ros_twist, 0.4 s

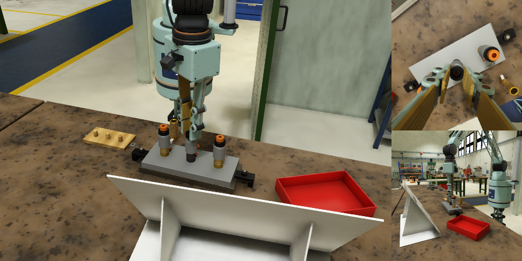R 780 306 146, 0 0 -100, -59 -81 0, 27. Camera 1493 550 624, -80 -26 -54, -32 95 1

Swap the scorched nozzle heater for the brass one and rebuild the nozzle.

twist: {linear: {x: -0.001, y: -0.001, z: 0.004}, angular: {x: 0.00, y: 0.00, z: 0.00}}
gripper: {position: 0.017}
